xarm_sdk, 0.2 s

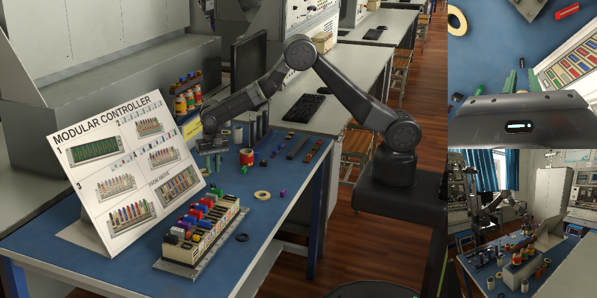R 662 202 83, 0 0 -100, 68 73 0, 24. Base. Camera -96 1613 886, 41 -81 -41, -89 -45 -1
arm.set_servo_cartesian([661.9, 202.3, 83.5, -179.8, -0.1, 137.1])
arm.set_gripper_position(183)
base.move(0.0, 0.0, 0.0)

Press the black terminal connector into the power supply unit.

arm.set_servo_cartesian([662.0, 202.5, 75.3, -179.9, 0.1, 136.9])
